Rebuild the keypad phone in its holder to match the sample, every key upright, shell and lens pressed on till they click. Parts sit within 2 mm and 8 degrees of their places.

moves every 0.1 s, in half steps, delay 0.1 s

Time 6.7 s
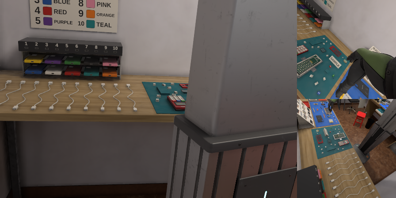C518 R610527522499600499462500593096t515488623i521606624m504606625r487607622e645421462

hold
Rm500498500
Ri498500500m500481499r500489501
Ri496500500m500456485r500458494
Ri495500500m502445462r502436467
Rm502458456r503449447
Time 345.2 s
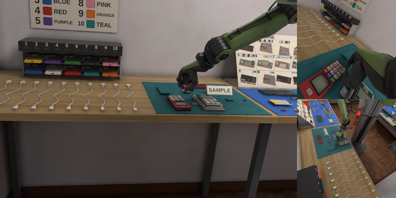C518 R542579520486599496445496583003t518533607i519559608m506545565r490542558e623492501

R514502490497462495500
R514500490497462495500
R514500490497462495500
R514502490494464497500
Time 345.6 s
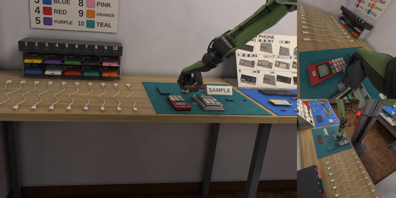C518 R545579518492599491423500564003t518533607i519559608m506545565r490542558e622482507

R514502488494464497500
R518500489494462497500
R522500491492462499500
R526502492490464499500
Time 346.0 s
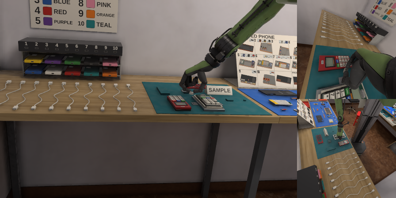C518 R548580515497599485409503540003t518533607i519559608m506545565r490542558e618475511

R530502490490464500500
R536502487490464502500
R543500486487466506500
R549498485486468510500
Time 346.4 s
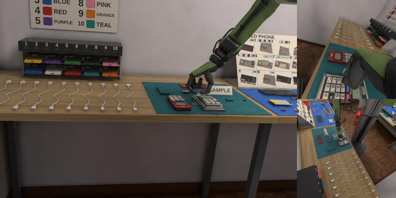C518 R555580513501597477401504514003t518533607i519559608m506545565r490542558e616471513

R553500486487472518500
R557500484489476523500
R551500483490480525500
R541500486494486523500
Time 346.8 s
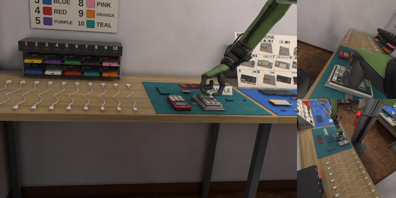C518 R566580509493595469401491494003t518533607i519559608m506545565r490542558e622474509

R522500491496494516500
hold
hold
hold
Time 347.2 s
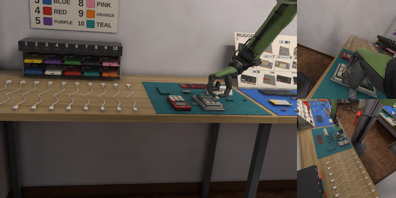C518 R570580508485593466402481490003t518533607i519559608m506545565r490542558e627478506

hold
R500500500
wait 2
R502506500502504498500
R502512500505506497500
R502514500506506499500
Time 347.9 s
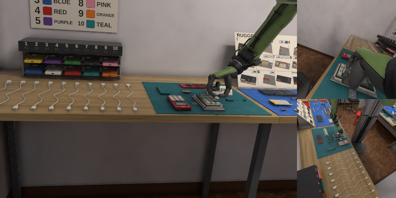C518 R570581508486593467402482491003t518533607i519559608m506545565r490542558e627478505

R502514498508502501500
R502512498508500501500
R500508498506500501500
hold
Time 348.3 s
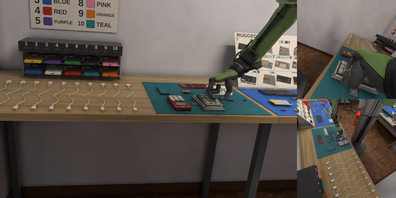C518 R570584508485595472402482493003t518533607i519559608m506545565r490542558e629480504

R500502500
R502500502
R504500503
R504500503
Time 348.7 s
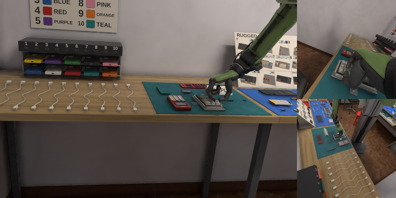C518 R570584508485595473402482493003t518533607i519559608m506545565r490542558e629480503

hold
hold
hold
hold
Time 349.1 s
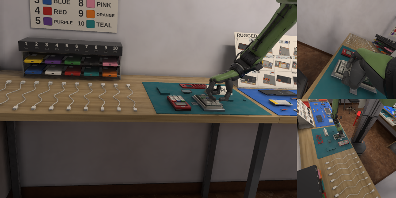C518 R571584508485595473402482493003t518533607i519559608m506545565r490542558e629480503

hold
R502502500
hold
hold
